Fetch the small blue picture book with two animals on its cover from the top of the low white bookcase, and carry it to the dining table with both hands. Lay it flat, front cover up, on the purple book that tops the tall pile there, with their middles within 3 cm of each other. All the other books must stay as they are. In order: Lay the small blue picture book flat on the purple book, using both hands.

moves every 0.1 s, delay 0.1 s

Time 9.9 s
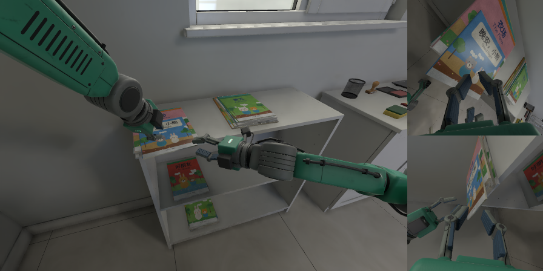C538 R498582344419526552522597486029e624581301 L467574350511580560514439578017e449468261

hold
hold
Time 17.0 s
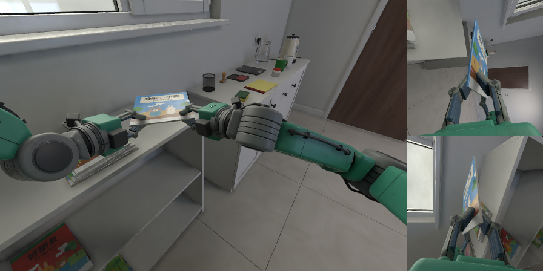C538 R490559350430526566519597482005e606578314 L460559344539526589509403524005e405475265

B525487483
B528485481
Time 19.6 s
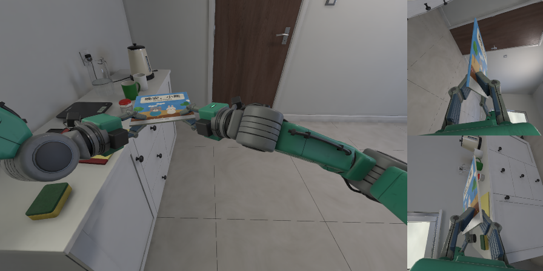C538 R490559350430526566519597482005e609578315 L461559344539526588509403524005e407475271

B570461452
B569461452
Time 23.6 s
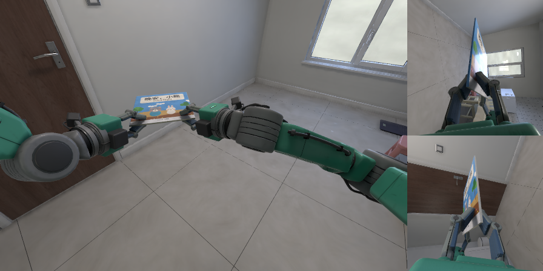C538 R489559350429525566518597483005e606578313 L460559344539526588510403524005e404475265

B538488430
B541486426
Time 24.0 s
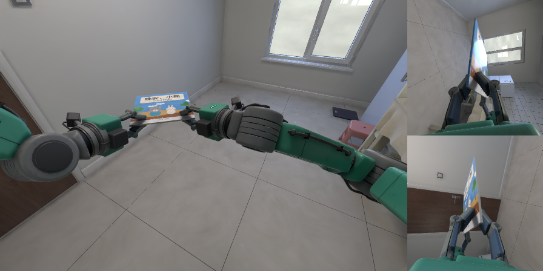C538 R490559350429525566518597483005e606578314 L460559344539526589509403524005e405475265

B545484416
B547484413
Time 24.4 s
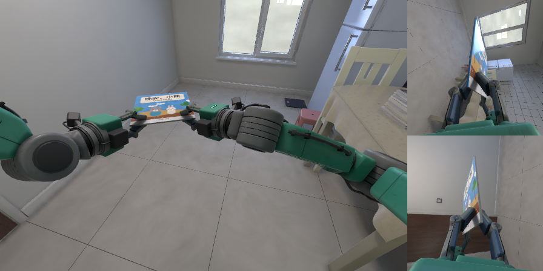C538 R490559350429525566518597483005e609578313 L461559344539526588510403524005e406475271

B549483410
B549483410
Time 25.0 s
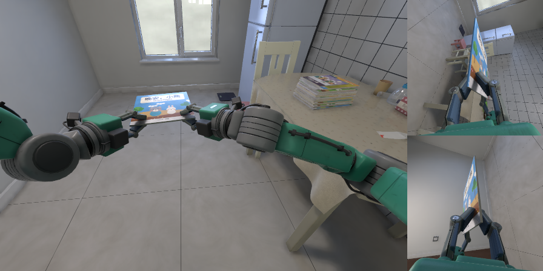C538 R490559350429525566518597483005e606578313 L461559344539526588509403524005e405475265

B546484415
B544485419
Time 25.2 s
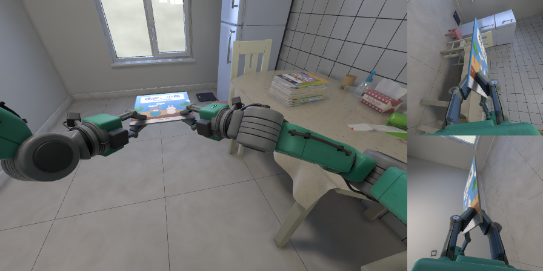C538 R490559350429525566518597483005e606578313 L461559344539526588509403524005e405475265

B543486422
B541487426
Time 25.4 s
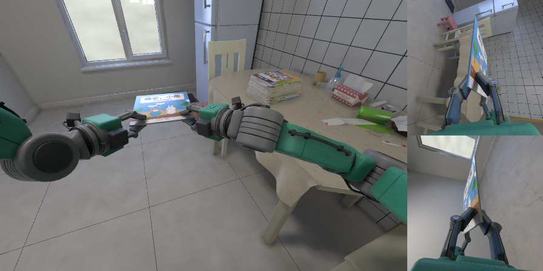C538 R490559350429525566518597483005e606578313 L460559344539526588510403524005e404475265

B538487429
B536488433
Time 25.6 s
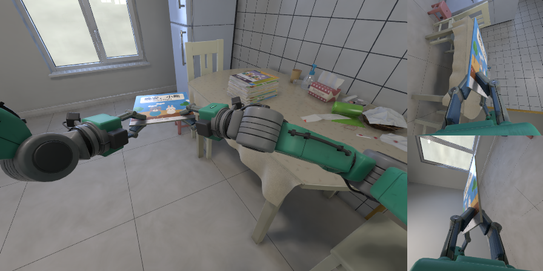C538 R489559350429525566518597483005e606578313 L460559344539526588510403524005e404475265

B534489438
B531490444
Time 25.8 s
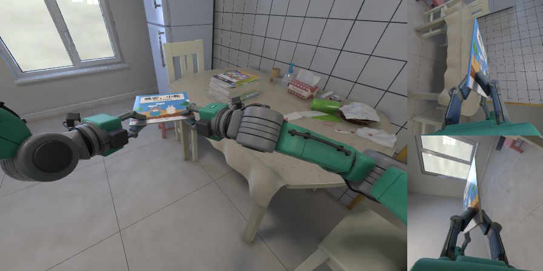C538 R489559350429525566518597483005e606578313 L460559344539526588510403524005e404475265

B527491450
B525493455
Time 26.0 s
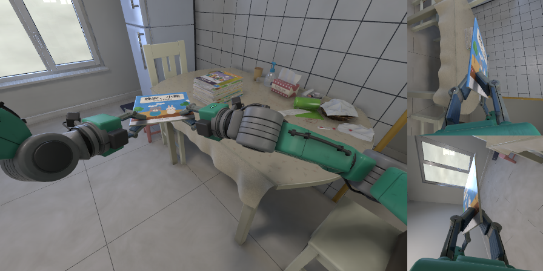C538 R489559350429525566518597483005e606578313 L460560344539526588510403524005e404475264

B522494461
B518495467
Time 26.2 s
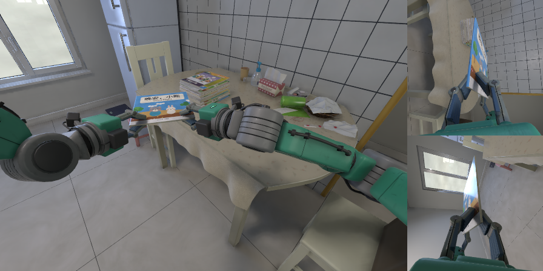C538 R489559350429525566518597483005e605578313 L460559344539526588510403524005e404475265

R498498498500501499500 B514496473
B511497480
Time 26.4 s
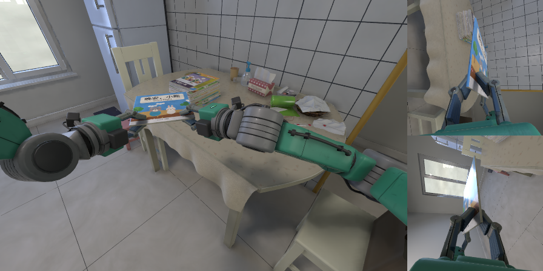C538 R489559350429525566518597483005e605578313 L460559344539526588510403524005e404475264

B508498486
hold
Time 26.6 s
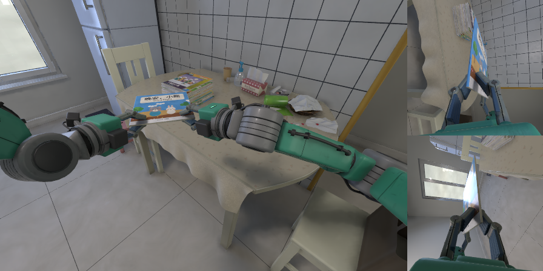C538 R489559350429525566518597482005e605578313 L460559344539526588510403524005e403475265

hold
hold
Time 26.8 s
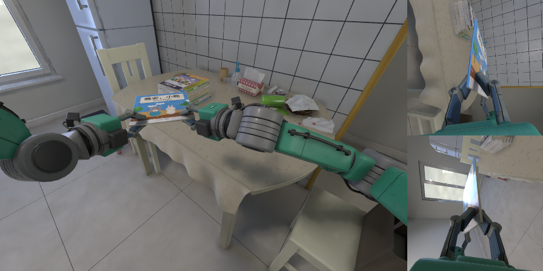C538 R489559350429525566518597482005e605578313 L460559344539526588510403524005e403475264

hold
hold
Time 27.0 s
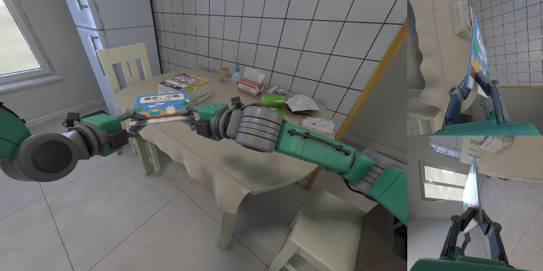C538 R489559350429525566518597482005e605578313 L460559344539526588510403524005e403475265

hold
R500498499500500500500
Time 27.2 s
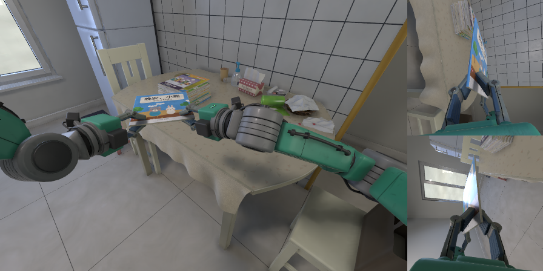C538 R489559350429525566518597482005e605578313 L460559344539526588510403524005e404475265

hold
hold
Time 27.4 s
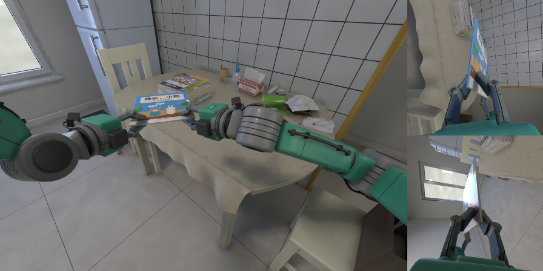C538 R489559350429525566518597482005e605578313 L460559344539526588510403524005e404475265

R500498499500500500500 L500499499500500500500
B502503498
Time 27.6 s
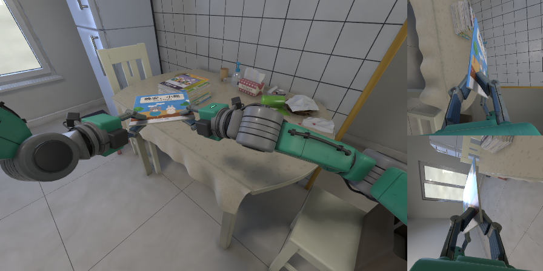C538 R489559350429525566518597482005e605578313 L460559344539526588510403524005e404475265

B506508494
B510514490
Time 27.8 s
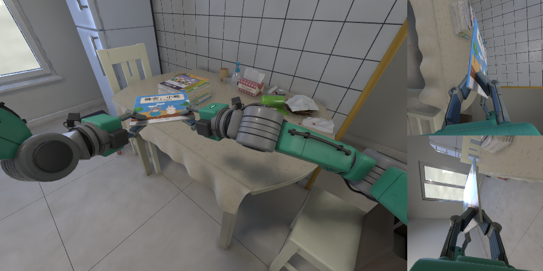C538 R489559350429525566518597482005e605578313 L460559344539526588509403524005e403475265

L496499499 B513519487
B517523484
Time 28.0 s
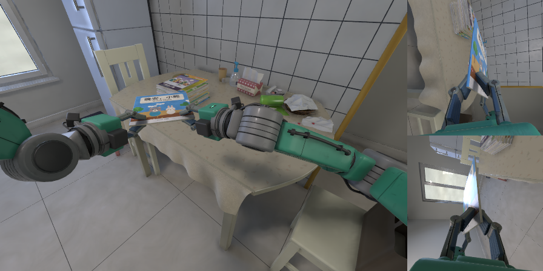C538 R489559350429525566518597482005e604578313 L460559344539526588509403524005e403475264

R497498498 B521528480
B524532477
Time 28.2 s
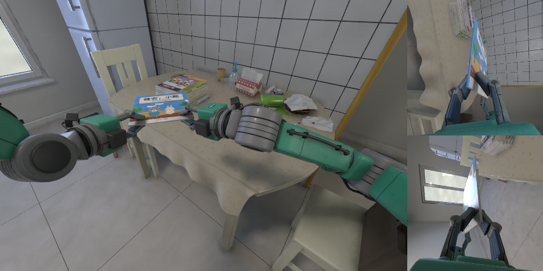C538 R488559350429525566518597482005e605578314 L459559344539526589509403524005e403475263

B528536473
L499499499 B531540471
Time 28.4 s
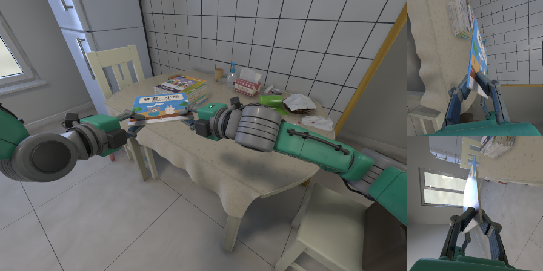C538 R488559350429525566518597482005e605578313 L459559344539526588509403524005e404475263

B534544468
B536547466
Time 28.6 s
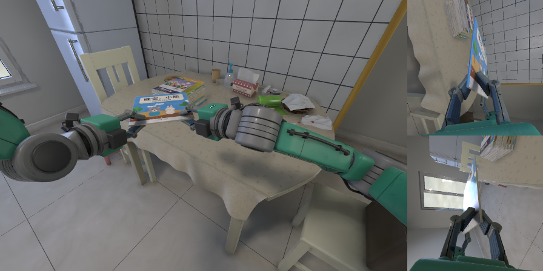C538 R489559350429525566518597482005e605578313 L460559344539526588509403524005e404475262

B539550463
B541553461
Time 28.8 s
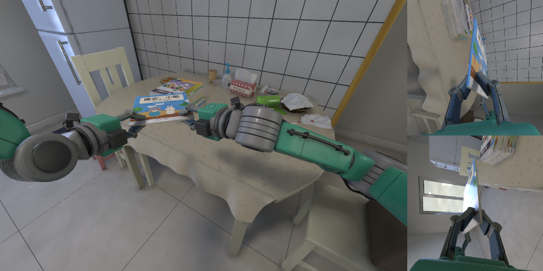C538 R489559350429525566518597482005e606578313 L460559344539526588509403524005e405475262

B544556459
B545558458
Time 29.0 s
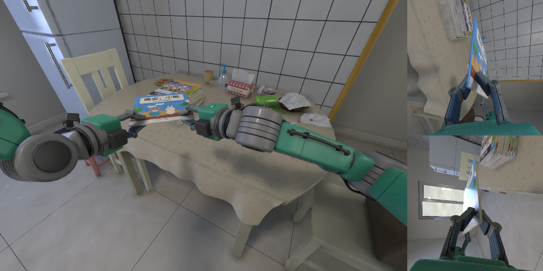C538 R489559350429525566518597482005e606578313 L460559344539526588509403524005e405475262

B546559457
B547560456
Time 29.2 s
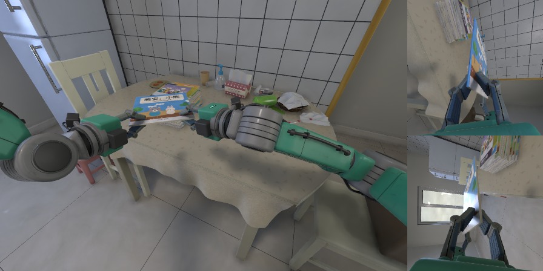C538 R489559350429525566518597482005e607578313 L460559344539526588509403524005e406475262

R500498498501500499500 B548561455
B549562455
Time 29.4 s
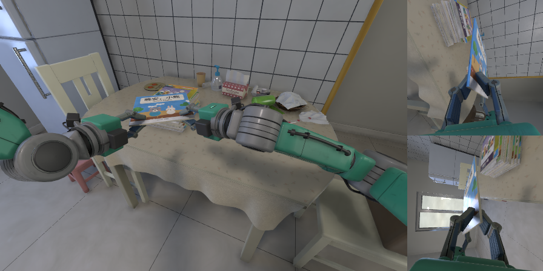C538 R489559350429525566518597482005e607578313 L460559344539526588509403524005e406475262

B549562455
B548561455
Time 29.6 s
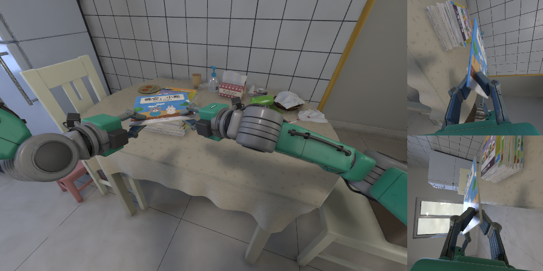C538 R489559350429525566518597482005e607578313 L460559344539526588509403524005e406475262

B547560456
B546559456
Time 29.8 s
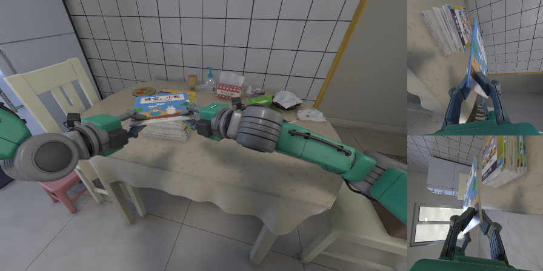C538 R490559350429525566518597482005e608578313 L460560344539526588509403524005e407475262

B545557458
B543555460
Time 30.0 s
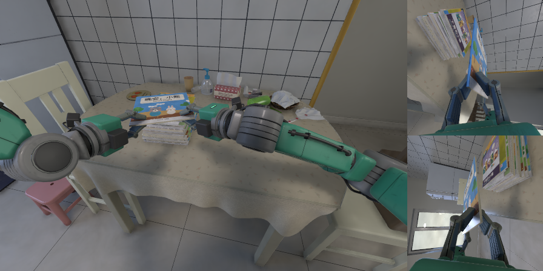C538 R490559350429525566518597482005e606578313 L460559344539526588509403524005e404475265

B541553461
B539550463
